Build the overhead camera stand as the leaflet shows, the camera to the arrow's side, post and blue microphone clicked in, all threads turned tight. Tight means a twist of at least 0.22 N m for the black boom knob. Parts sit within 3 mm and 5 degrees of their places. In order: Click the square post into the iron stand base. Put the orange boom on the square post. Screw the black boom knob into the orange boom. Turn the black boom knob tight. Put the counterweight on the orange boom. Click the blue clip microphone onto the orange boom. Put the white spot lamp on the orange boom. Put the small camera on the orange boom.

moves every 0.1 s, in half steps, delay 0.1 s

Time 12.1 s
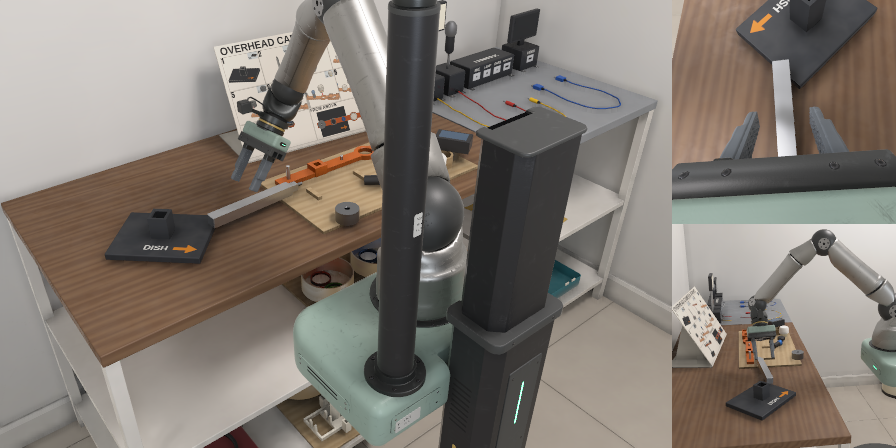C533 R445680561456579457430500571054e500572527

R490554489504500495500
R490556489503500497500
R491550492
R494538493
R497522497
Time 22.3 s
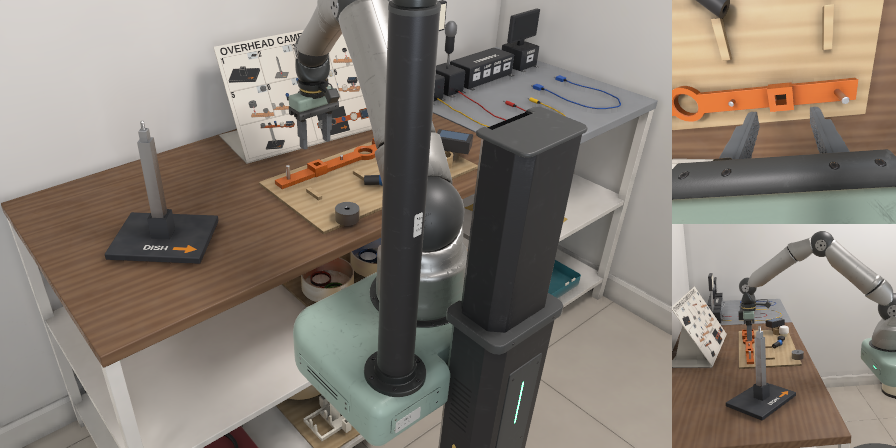C533 R483681608500600500421500439056e508576534

R502532501
hold
R500500500
hold
hold
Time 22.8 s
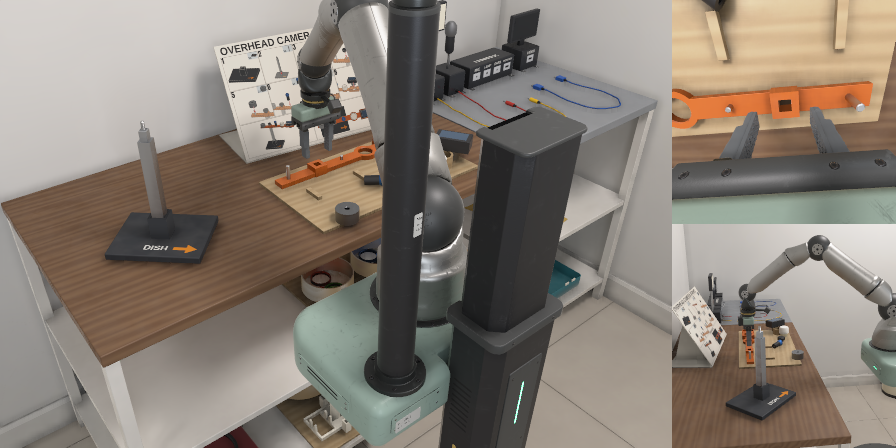C533 R483685608500600500421500439056e507578535

hold
R501524498498500499500
R501548498
R500548500
R501534498
R501518498
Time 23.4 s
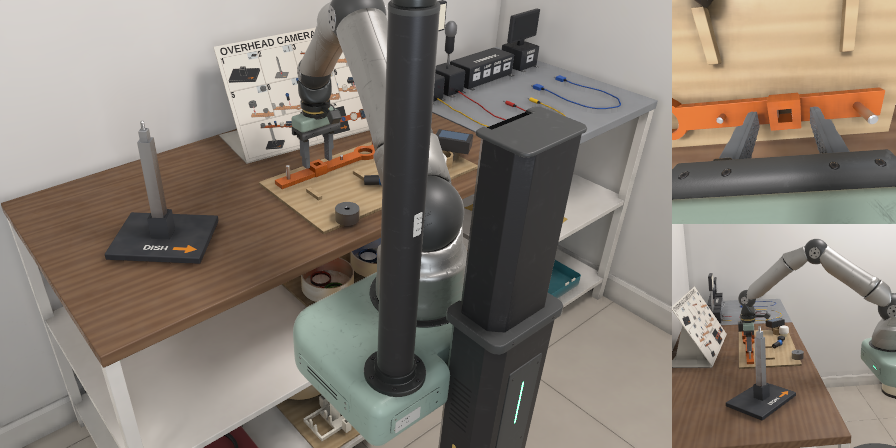C533 R483693608500600499421500439056e506582538

hold
hold
hold
R500500500500498500460
R500500500500498500460
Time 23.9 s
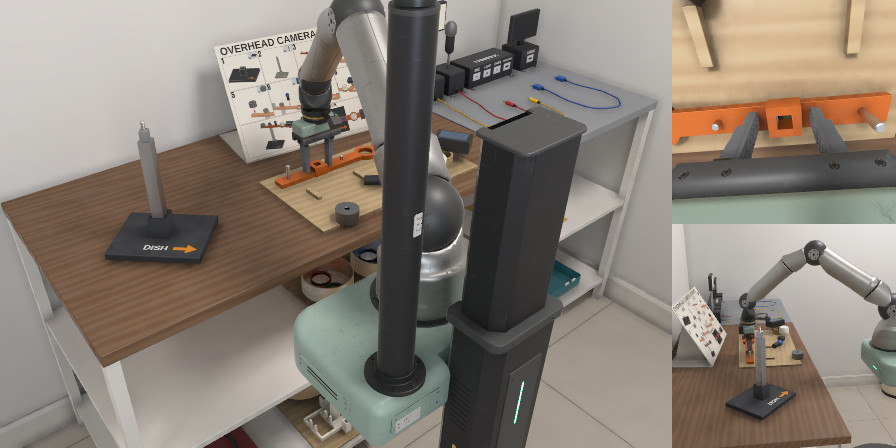C533 R483695608500600500421500439051e506583539

R502500501500500500464
hold
R500496500
R498470499
R495438498
R479416484503504499500
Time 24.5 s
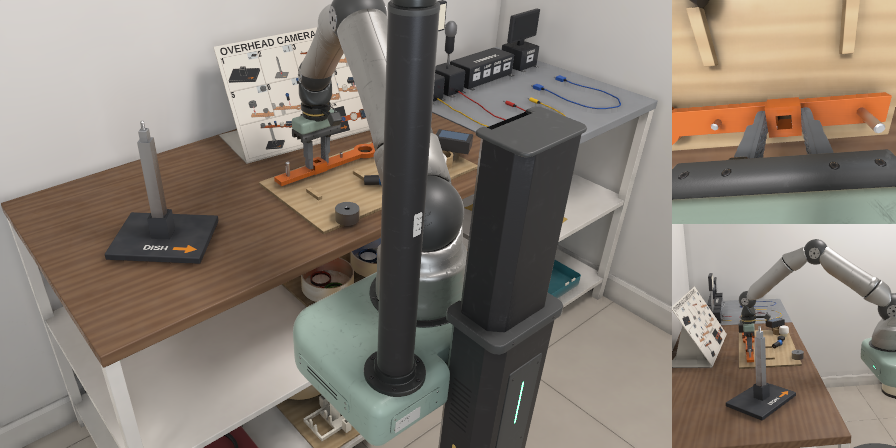C533 R483691608499600499421498439036e507582538

R459412464502510496500
R442414448502512496500
R434420442503512499500
R428424440501514498500
R428424440501514498500
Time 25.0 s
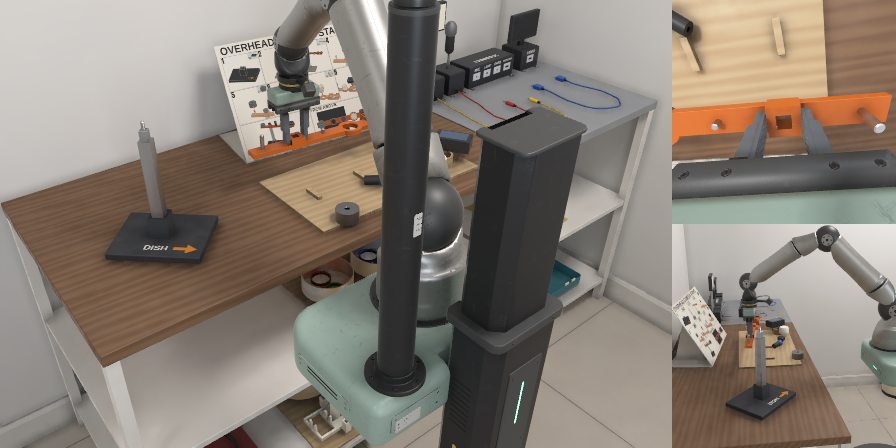C533 R468667594499600499414499449036e502566522

R427424442501514498500
R428422440501514498500
R427424442501516498500
R425426441501516498500
R425426443501516498500
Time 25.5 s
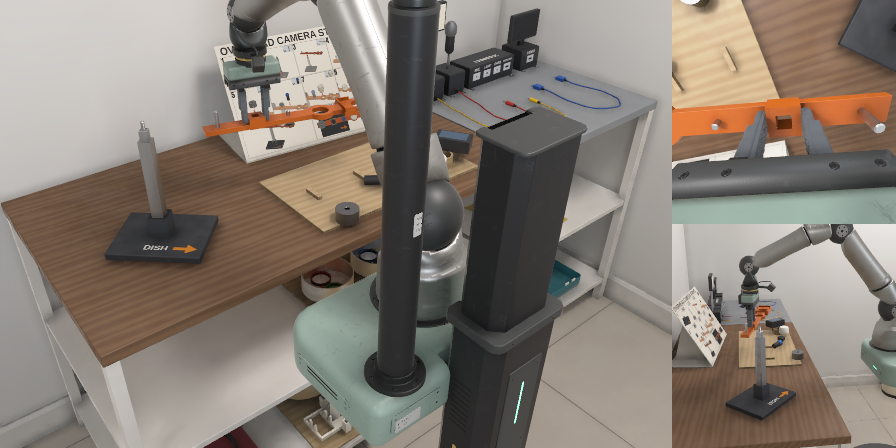C533 R450648579500600500407499462036e498559510

R425426443501516498500
R425428441501516498500
R424432438501516498500
R423436436500516500500
R422440433502518501500
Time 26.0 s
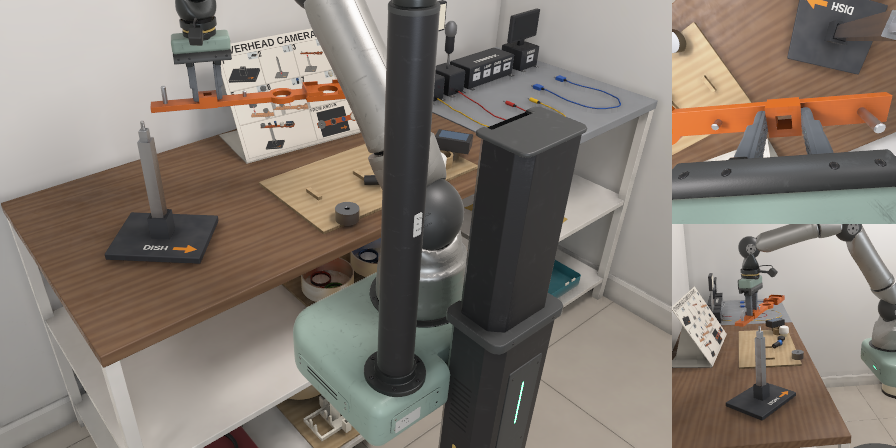C533 R429629563500600500402500479036e493557500

R420450428501522498500
R421464421501522498500
R428480425501522498500
R440494432501520498500
R461508454500514500500
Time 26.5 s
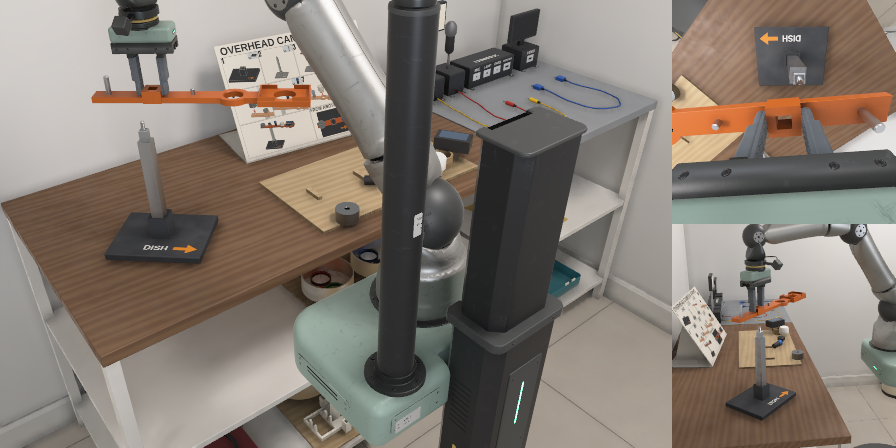C533 R408619542500600500400500501036e484558493

R480516476
R495510491
R499504497500500496500
R502498501
R502498501500500496500
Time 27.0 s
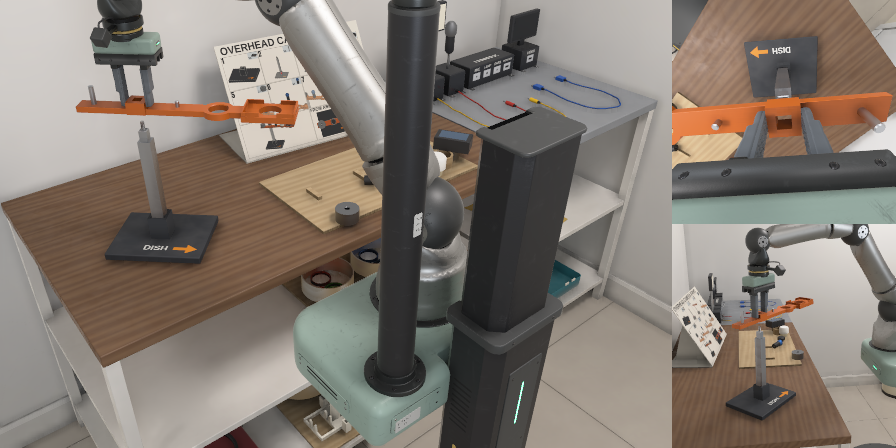C533 R404622537499600500400499506036e482559490

hold
R502498501
hold
hold
R502522501500500496500
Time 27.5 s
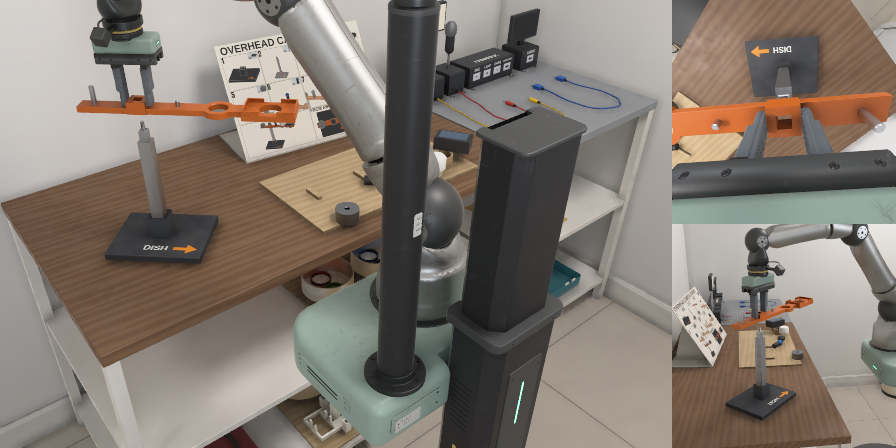C533 R404622538500600500400500506036e481559491

R502544501499502493500
R502546501
R502534501
R503528499
R501526498
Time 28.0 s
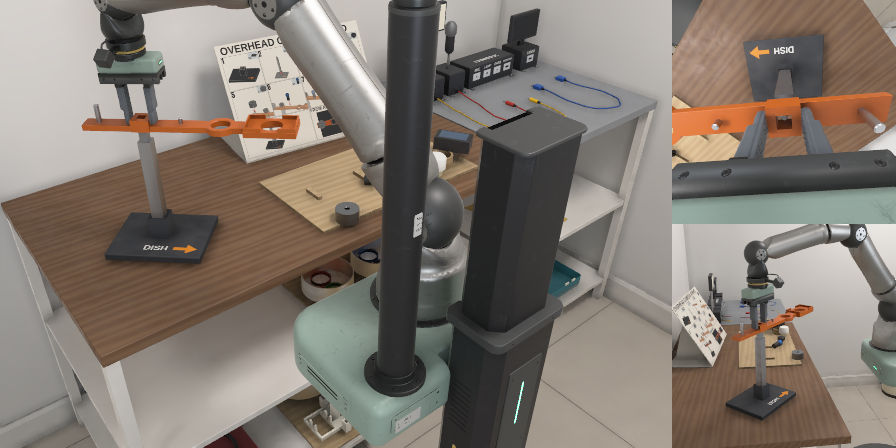C533 R404633538501600499400501507036e479561491

R501524498
R503522499
R502512501
hold
hold
hold
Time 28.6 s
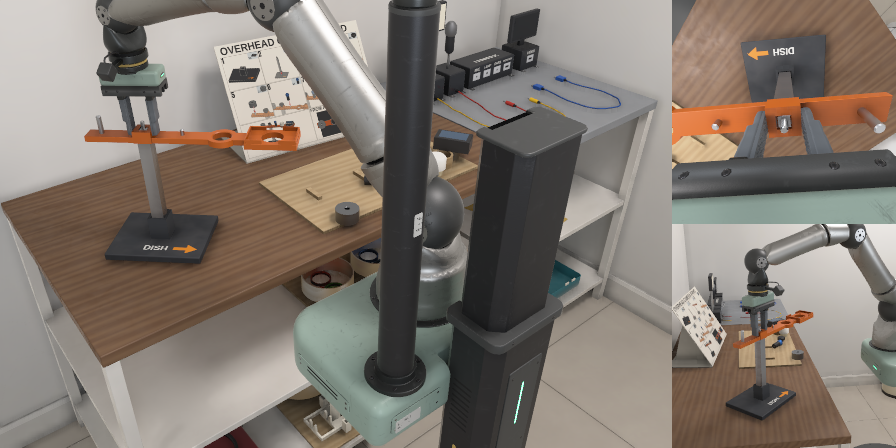C533 R404637538501600499400501507036e479561492

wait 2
R502504501500500500514
hold
R500504500
hold
R500502500501500498500
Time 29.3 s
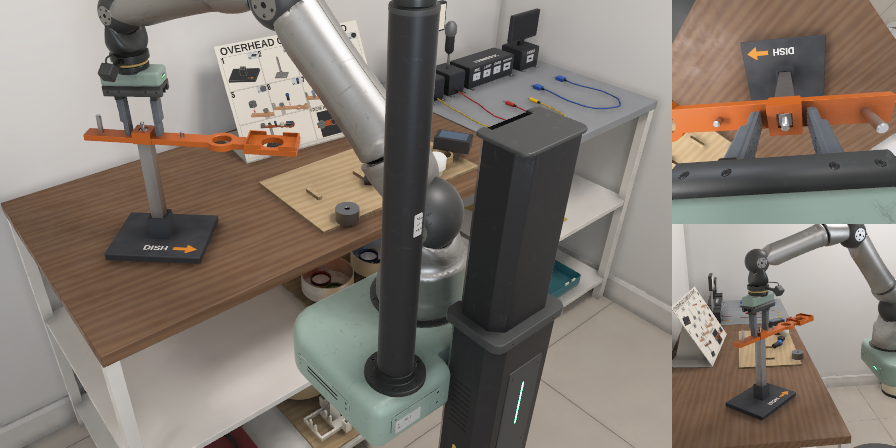C533 R404638538501600499400501507049e479561492

hold
hold
R498472499500500500508
R502440501
R515430506500492500500
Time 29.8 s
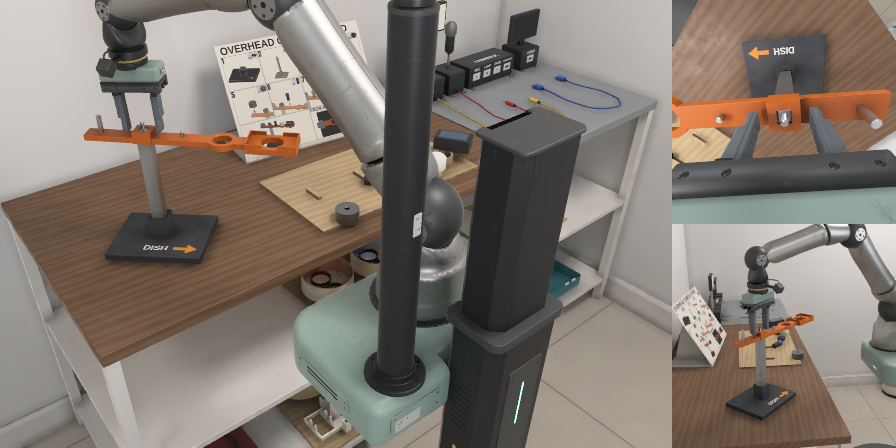C533 R404633538501600500400501507058e479561491

R535442515500482500500
R564464528500468500500
R591484536500454500500
R605498544498448499500
R610504544498446499500
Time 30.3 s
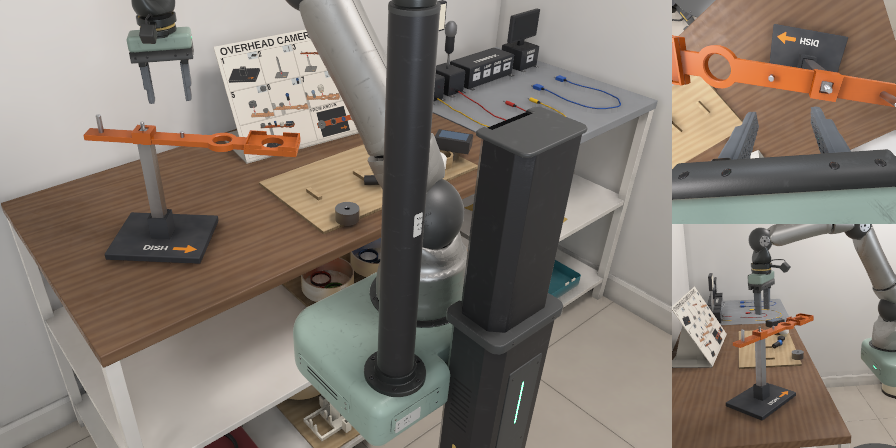C533 R421623545501600500402501478057e490554491

R611514545500444500500
R611524545500444500500
R608536543500448500500
R602544541500450500500
R600552540500452500500
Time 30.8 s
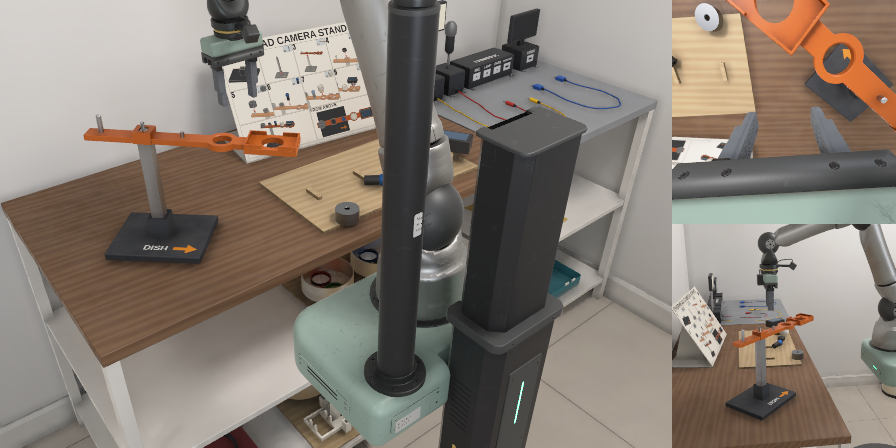C533 R451629557500600500426500433057e506548491

R597560538500454500500
R595564537500454500500
R594562539501456498500
R595562542501458498500
R595560542500458500500
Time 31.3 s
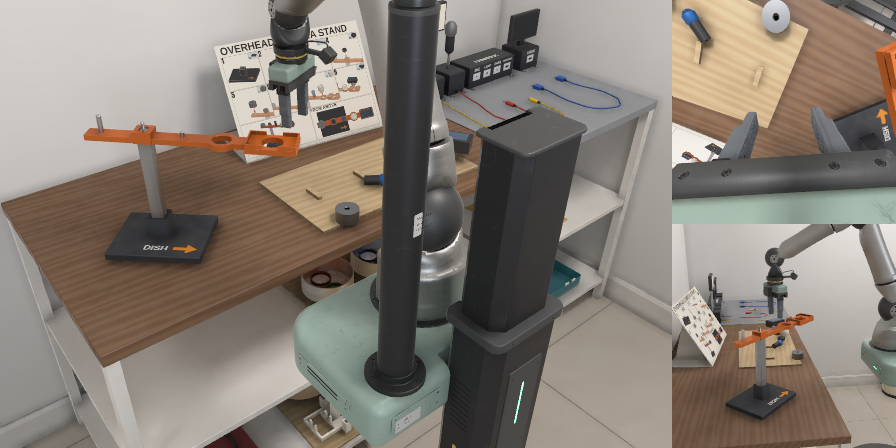C533 R480648569501600500464500407057e515548497

R599556544500456500500
R598554545500456500500
R598550550500458500500
R599548552500460500500
R599544552502460501500
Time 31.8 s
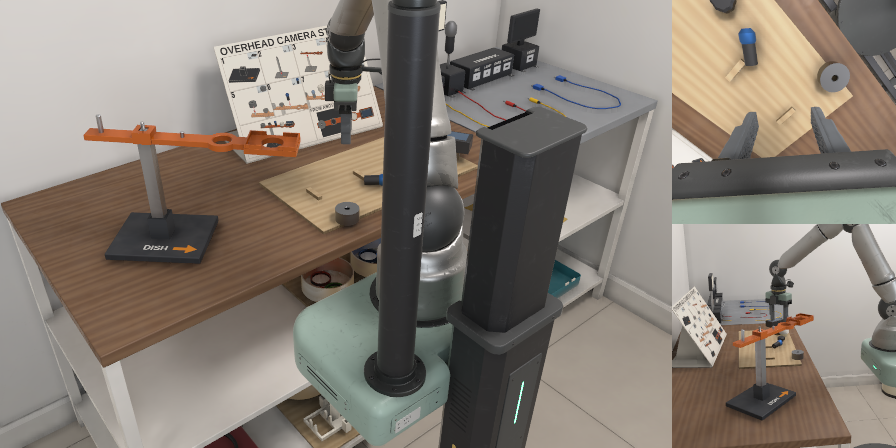C533 R507662582500600499504499400057e522552510

R599544552502458501500
R598542554503458499500
R597544552501460498500
R585548544500466500500
R565554535500474500500
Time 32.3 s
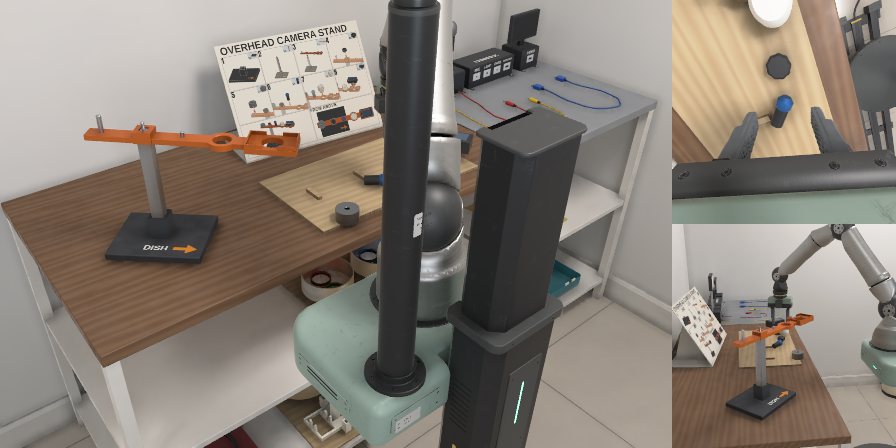C533 R531673595500600500538500407057e532560521

R537558521503486499500
R512554507
R500532500500498500500
R500510500500500500500
R500500500
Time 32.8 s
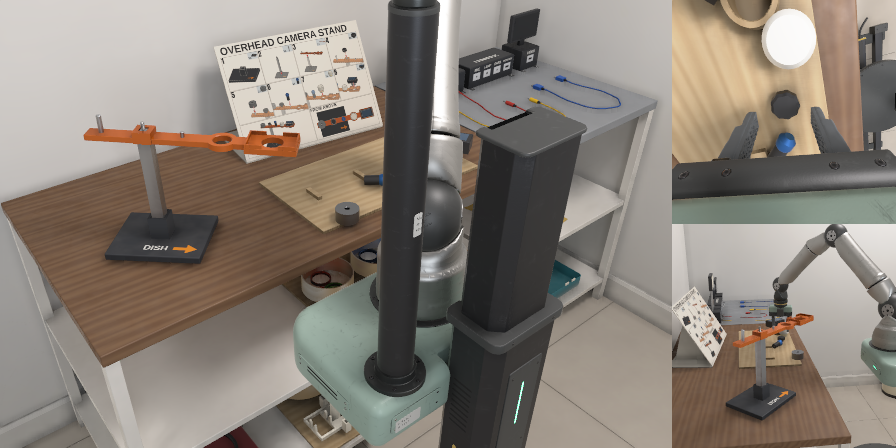C533 R538686599500600500547500412057e538568530

hold
R498504499
R499526497500504500500
R501550498500506500500
R500550500500504500500
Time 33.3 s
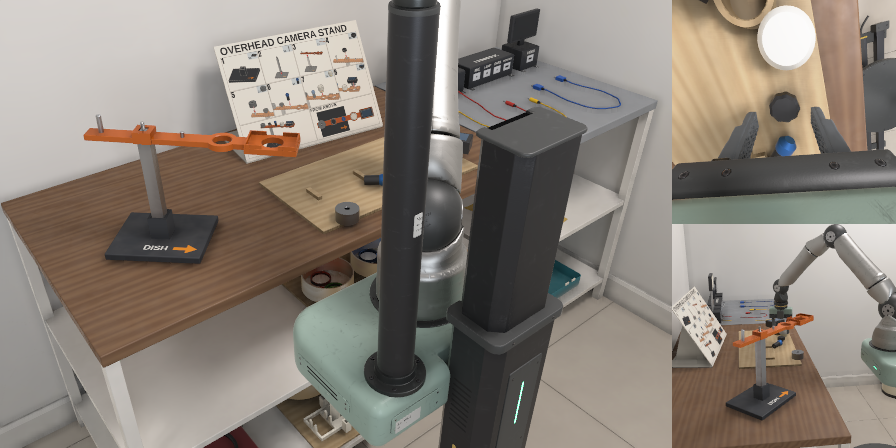C533 R538690599500600500545500411057e538569531

R500538500
R500520500
hold
hold
R500500500500500500460
R500500500500500500460
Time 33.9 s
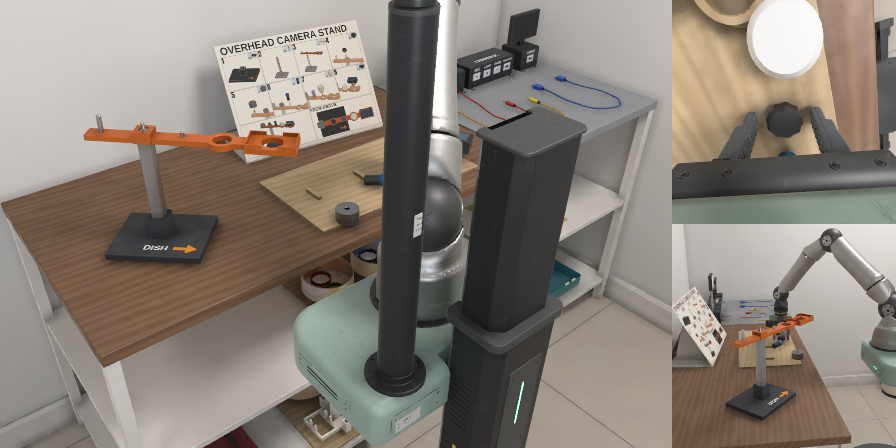C533 R538696599500600500544500410057e538573535

R500500500500500500460
R500500500500500500490
R500494500500500500490
R498468499500500500490
R495442498
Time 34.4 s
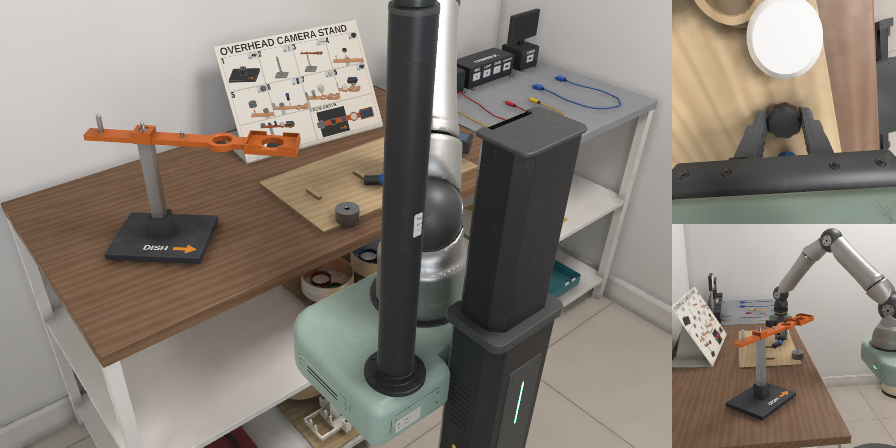C533 R538696599500600500544500410036e538573535

R473428488500494500500
R446426478500488500500
R424428469498482499500
R413434464498480499500
R406438461500480500500
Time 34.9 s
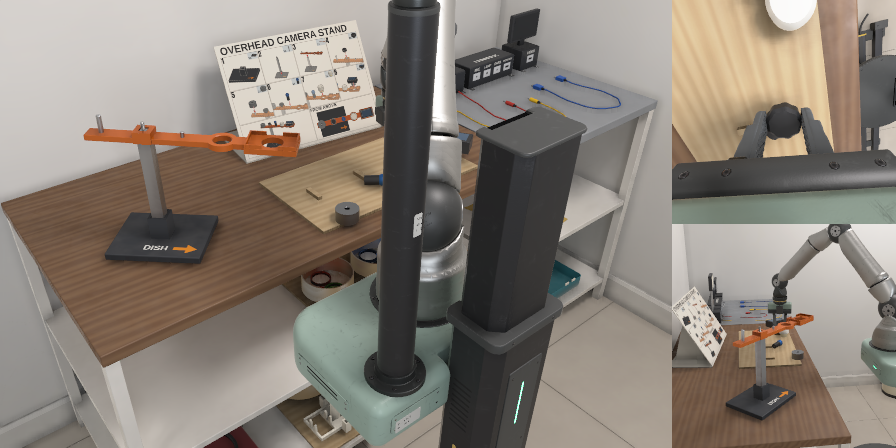C533 R527678594500600501551500414036e533562524

R404438460500478500500
R405440458497478501500
R402444459497480501500
R401446456500480500500
R401448456500480500500
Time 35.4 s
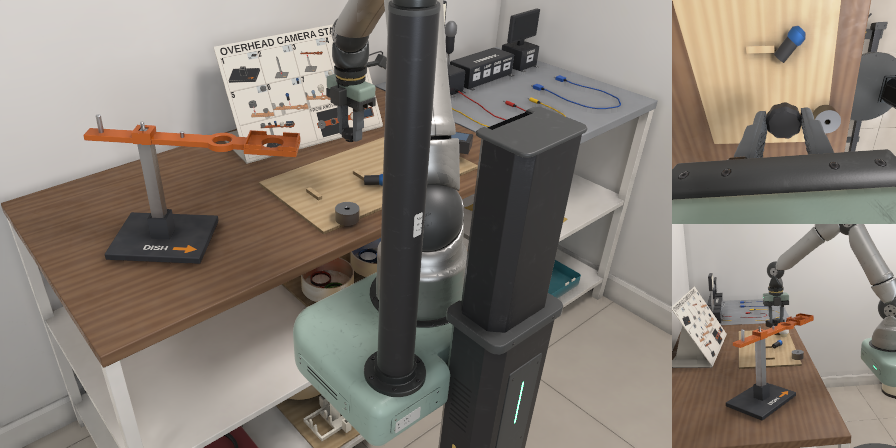C533 R501661583500600500567500426036e525553511

R402450455500480500500
R402452455500480500500
R400452454499482502500
R399452456499482502500
R400454454500480500500
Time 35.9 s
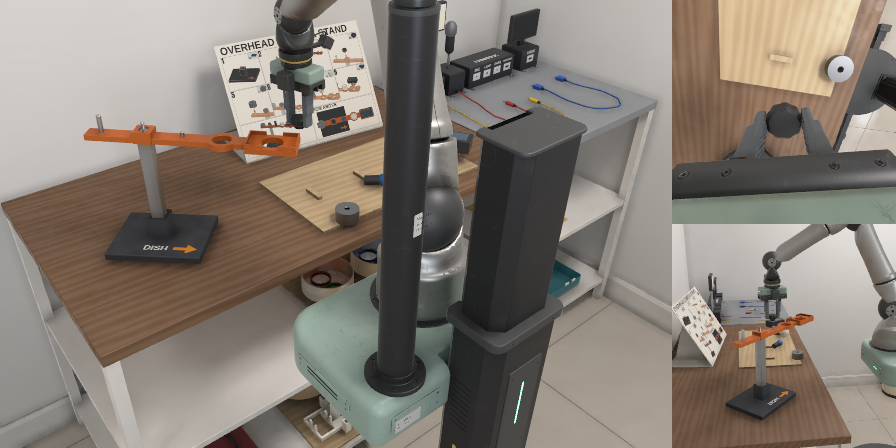C533 R474647570500600500580500440036e519549502

R398454453500480500500
R398456453500482500500
R400456454500482500500
R398456453499480502500
R398458455497480501500
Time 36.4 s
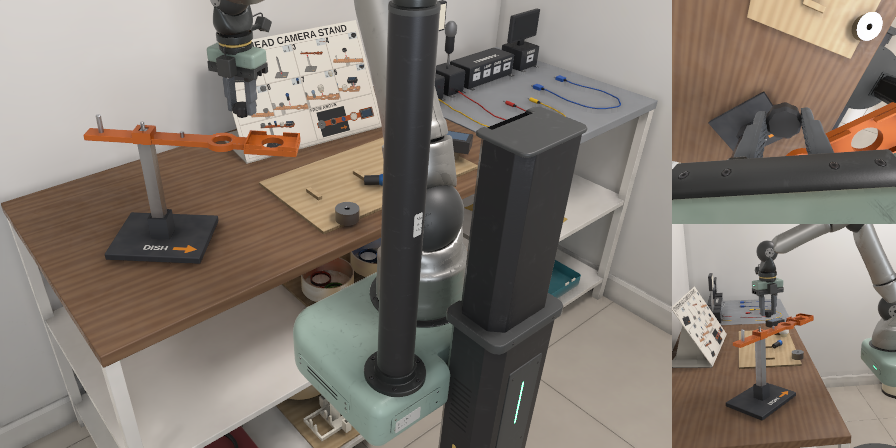C533 R443633556500600501590500457036e509550500

R398460455500480500500
R398460453500480500500
R398460453500480500500
R401464456500482500500
R418478464499484502500
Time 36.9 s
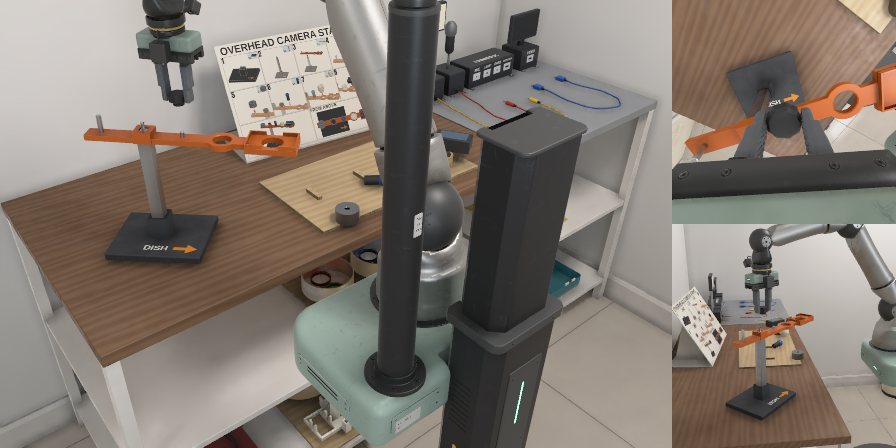C533 R418623545500600500596500473036e497555502

R440496473499488502500
R467520485500494500500
R487534494
R498526499
hold
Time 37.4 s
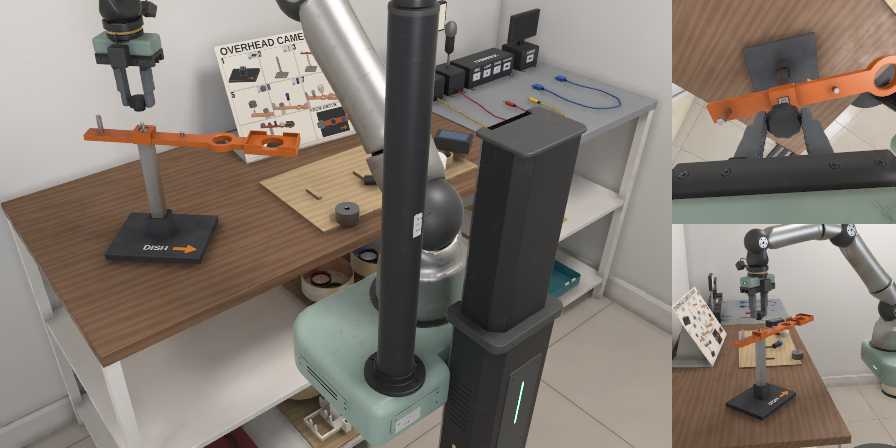C533 R404624538500600500598500482036e487561504

hold
hold
R500514500
R501526498
R502526501500498500500
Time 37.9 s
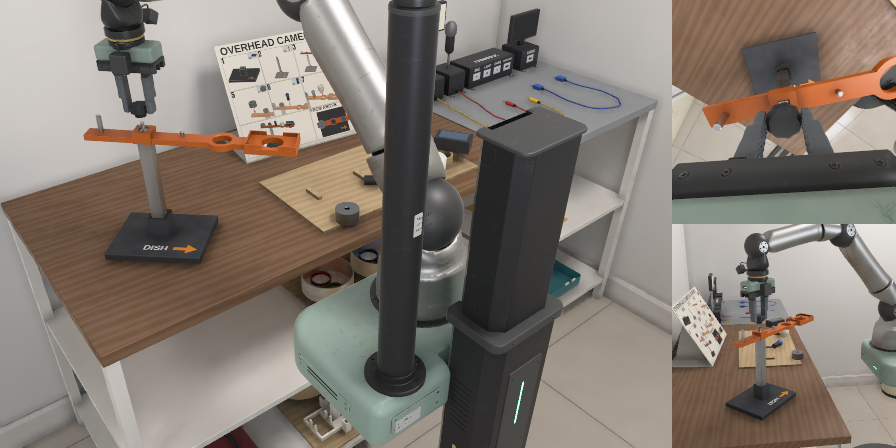C533 R404627538500600500598500482036e487561504

R500518500
R500516500
R502518501
hold
R501502503
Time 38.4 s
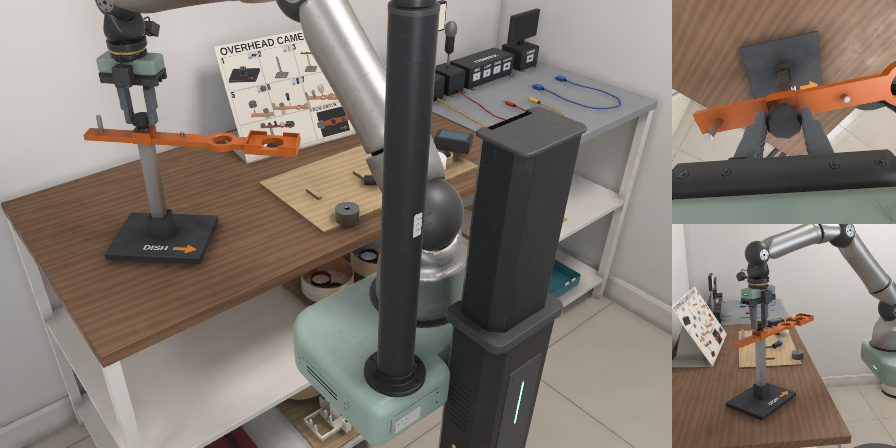C533 R404632538500600500598500483036e487562504

hold
hold
R501502503502550501500
R502502501502600501500
R502502501500616500500
R502502501500618500500
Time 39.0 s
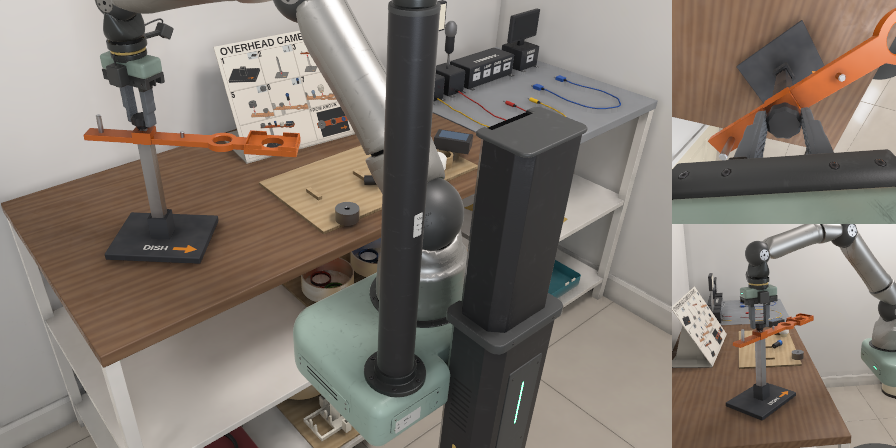C533 R404632538500600500579500439036e486561502

R502502501500618500500
R502502501500618500500
R502502501500616500500
R502502501501616498500
R500502500501616498500
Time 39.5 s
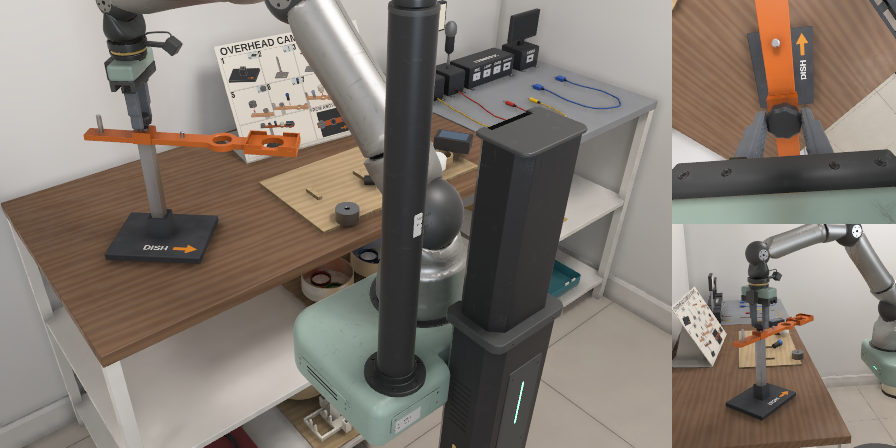C533 R404632538500600500481500402036e484560497

R500502500501618498500
R500502500500618500500
R500500500500616500500
R500500500501616498500
R500500500501618498500
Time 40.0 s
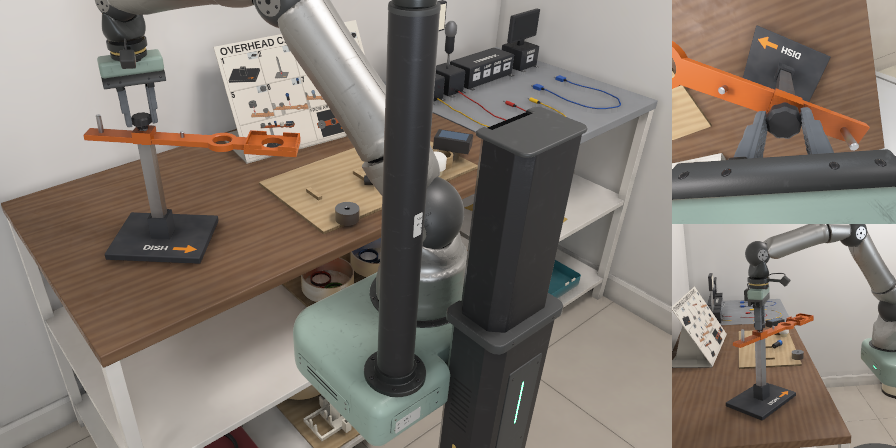C533 R404632537500600500401500484036e480560491

R500500500501618498500
R500500500501616498500
R499500502501616498500
R499500502500618500500
R500500500500618500500
